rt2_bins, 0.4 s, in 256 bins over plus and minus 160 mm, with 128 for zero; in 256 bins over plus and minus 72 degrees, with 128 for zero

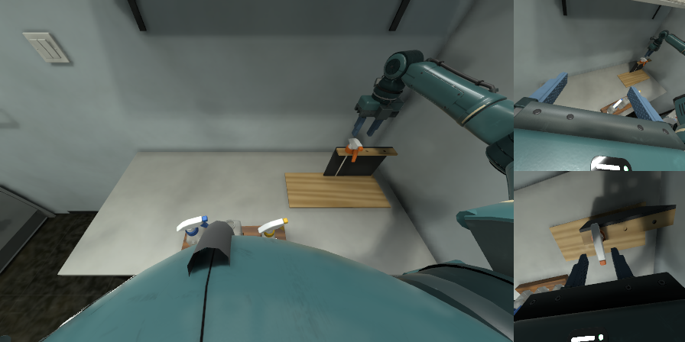R 514 -472 292, 1 1 -100, -21 -98 -1, 42. L 343 399 619, 65 -63 -42, -70 -71 -1, 110. Base. Head -11 50. Camera 105 -15 657, 64 -13 -76, -19 -98 0

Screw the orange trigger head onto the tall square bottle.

0 139 126 96 128 128 130 157 128 128 128 128 128 128 0 128 128 128 128 128
